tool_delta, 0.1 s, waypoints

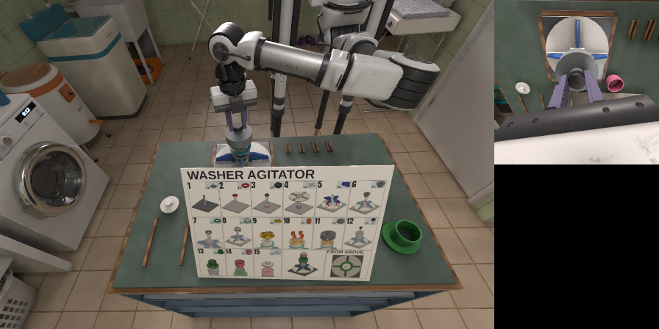R -56 428 487, 0 100 0, 97 0 24, 28. Base. Camera 627, -5 78 62, 100 7 0

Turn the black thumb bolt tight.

R500500500499501589472 B500500500
